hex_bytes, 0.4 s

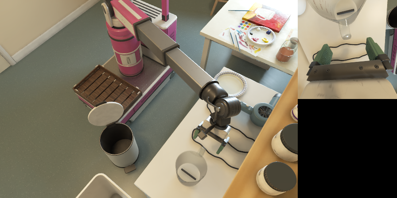R 170 854 315, -28 89 -36, -78 0 62, 94. Camera 1792, -7 85 53, 100 8 0

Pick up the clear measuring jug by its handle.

852801A128007FF7EF737
